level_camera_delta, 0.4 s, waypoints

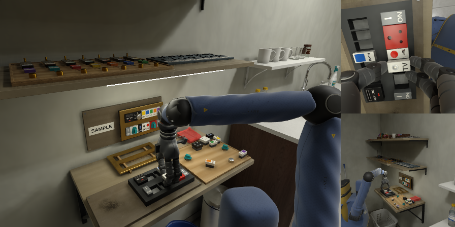R -4 532 654, -2 100 0, 45 1 -89, 37, tips 0 -31 176, 15 31 179, -15 26 177. Base. Camera 602, 1 38 93, 100 -2 0

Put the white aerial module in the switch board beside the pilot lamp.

R500504499500499500485t500502500i500496499m500502500 B500501500
